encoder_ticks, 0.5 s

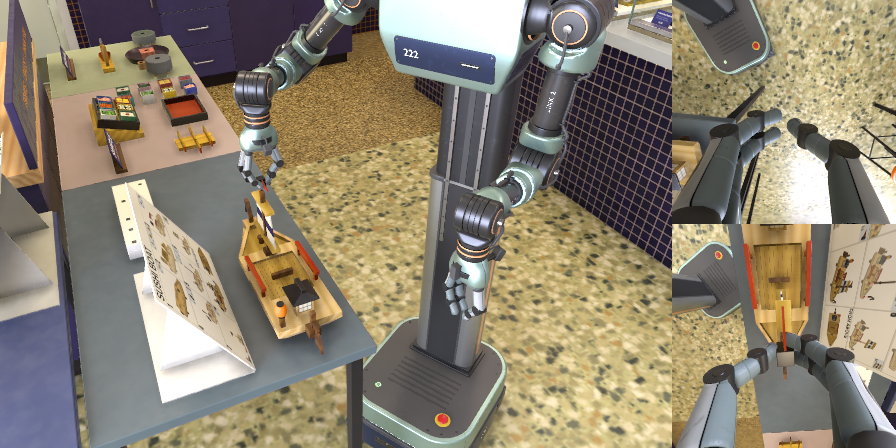R joints -14 44 128 43 -102 55, 344 -345 287, 4 -1 -100, 87 -48 4, 9, tips 0 -14 145, 12 7 146, -12 16 146. L joints -6 -5 111 -5 -105 -118, 380 215 194, 0 -1 -100, 45 89 0, 5, tips 0 12 146, 12 -10 146, -12 -11 146. Torso joints 928. Base. Camera 1190 508 1024, -64 -48 -59, -59 81 -2
1893,2550,3502,2536,886,2670,9,0,-14,145,12,7,146,-12,16,146,1979,1991,3311,1994,857,702,5,0,12,146,12,-10,146,-12,-11,146,928,0,0,2048

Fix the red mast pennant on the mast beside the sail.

1903,2510,3492,2493,860,2643,0,0,8,133,12,-11,137,-12,-3,138,1980,1991,3310,1994,856,702,5,0,12,146,12,-10,146,-12,-10,146,928,0,0,2048
